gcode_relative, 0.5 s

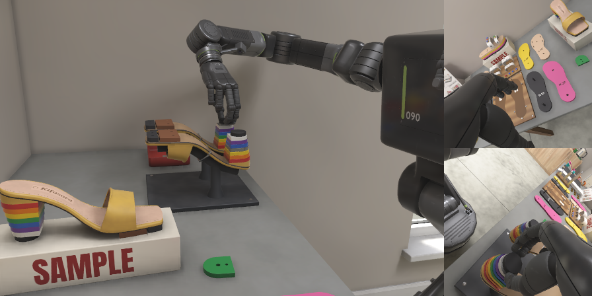R 391 -335 167, 0 2 -100, -10 99 2, 34, tips 15 22 124, 24 72 125, 6 71 125, -10 40 66, -21 39 60. L 325 264 315, 0 0 -100, -100 0 0, 96, tips 15 12 123, 21 -106 124, 4 -106 125, -13 -107 122, -28 -104 102. Base. Camera 708 535 343, -32 -91 -27, -94 33 1

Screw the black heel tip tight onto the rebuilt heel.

T1 G91 G1 X-0.3 Y0.1 Z0.3 A0.0 B-0.1 C-0.2 S15.7
T1 M100 (thumb) 0.2 4.9 -0.7
T1 M100 (index) -0.9 -2.7 0.2
T1 M100 (middle) 0.8 -3.1 0.1
T2 G91 G1 X-0.4 Y-0.1 Z0.1
